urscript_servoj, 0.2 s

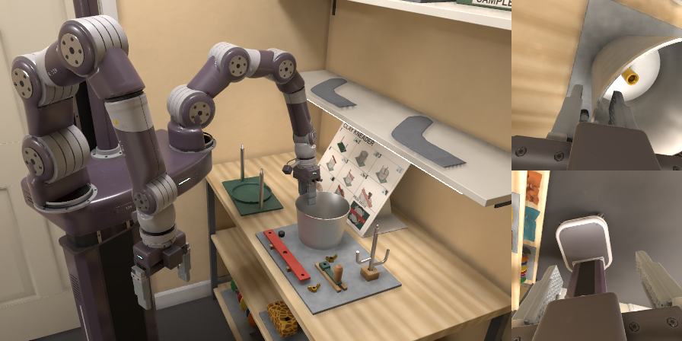R joints -10 6 45 115 0 14 9, 318 -144 259, 0 0 -100, 0 -100 0, 94. L joints 72 48 40 73 30 22 -31, 225 552 116, 17 -7 -98, 92 -35 19, 36. Torso joints 862. Base. Camera 894 -563 882, -56 69 -45, 78 63 1
servoj([-0.1668, 0.1024, 0.7836, 2.0061, 0.0018, 0.2505, 0.1649]) # right
rq_move(0) # right
servoj([1.2496, 0.8376, 0.6990, 1.2794, 0.5210, 0.3817, -0.5358]) # left
rq_move(158) # left
set_torso([0.862])
set_base([0.000, 0.000, 0.0000])

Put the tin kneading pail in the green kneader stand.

servoj([1.2487, 0.8396, 0.6969, 1.2788, 0.5180, 0.3830, -0.5318]) # left
rq_move(255) # left
